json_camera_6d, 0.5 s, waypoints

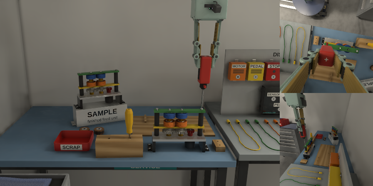R 256 -125 1157, 0 96 29, -100 1 -4, 41. Camera 563, 0 -96 -29
{"arm": {"position": [0.256, -0.125, 1.157], "rotation": [0.037, 0.288, -0.957, -0.999, 0.008, -0.037], "gripper": 0.041}}

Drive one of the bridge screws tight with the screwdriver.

{"arm": {"position": [0.257, -0.118, 1.158], "rotation": [0.038, 0.284, -0.958, -0.999, 0.010, -0.037], "gripper": 0.030}}
